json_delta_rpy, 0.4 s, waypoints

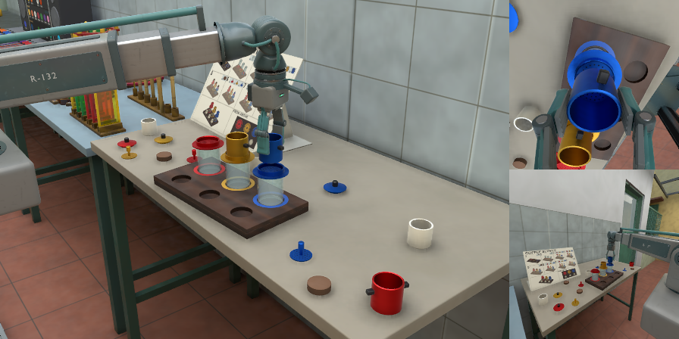R 604 -250 159, 1 0 -100, -93 -37 -1, 51. Base. Camera -68 -1116 585, 54 74 -41, 81 -59 -2

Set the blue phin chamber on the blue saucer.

{"arm": {"position": {"x": -0.5, "y": 0.3, "z": -13.8}, "rotation": {"roll": -0.6, "pitch": 0.4, "yaw": -0.5}, "grip": 0.43}}
